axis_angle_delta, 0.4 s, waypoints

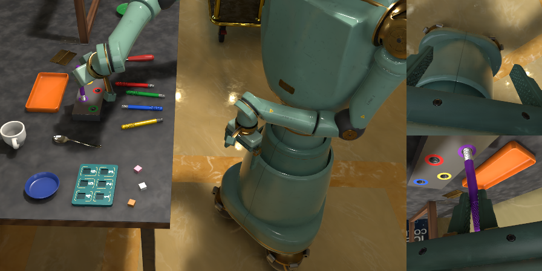R 626 -377 908, 10 -69 -71, 99 15 -1, 12. L 284 -23 664, 0 0 -100, 0 -100 0, 110. Camera 1046 564 1712, -49 -50 -72, -76 65 7

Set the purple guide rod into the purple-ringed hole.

right position: 0.1 0.0 0.0; rotation: 0.41 0.04 -0.91 0.5; gripper: 2.5
left position: -0.1 0.0 0.0; rotation: -0.68 -0.73 0.06 0.1
